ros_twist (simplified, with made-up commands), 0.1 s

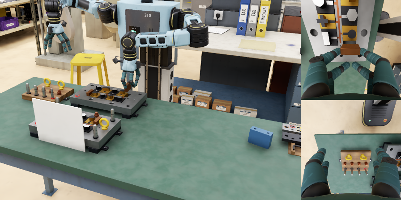R 303 -422 217, 0 0 -100, 0 100 0, 112, tips 19 -66 131, 19 66 131, -19 66 131, -19 -66 131. L 391 59 116, -5 0 -100, -100 0 5, 38, tips 19 26 131, 19 -29 131, -19 -10 127, -19 10 127. Base. Camera 1655 651 717, -84 -33 -44, -37 93 1

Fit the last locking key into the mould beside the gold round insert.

right_twist: {linear: {x: 0.000, y: 0.000, z: 0.000}, angular: {x: 0.00, y: 0.00, z: 0.00}}
right_gripper: {position: 0.112}
right_thumb: {thumb_x: 0.000, thumb_y: 0.000, thumb_z: 0.000}
right_index: {index_x: 0.000, index_y: 0.000, index_z: 0.000}
right_middle: {middle_x: 0.000, middle_y: 0.000, middle_z: 0.000}
right_ring: {ring_x: 0.000, ring_y: 0.000, ring_z: 0.000}
left_twist: {linear: {x: 0.000, y: -0.002, z: -0.021}, angular: {x: -0.04, y: -0.02, z: 0.04}}
left_gripper: {position: 0.023}
left_thumb: {thumb_x: 0.000, thumb_y: 0.000, thumb_z: 0.000}
left_index: {index_x: 0.000, index_y: 0.000, index_z: 0.000}
left_middle: {middle_x: 0.000, middle_y: 0.000, middle_z: 0.000}
left_ring: {ring_x: 0.000, ring_y: 0.000, ring_z: 0.000}
cmd_vel: {linear: {x: 0.000, y: 0.000}, angular: {z: 0.00}}
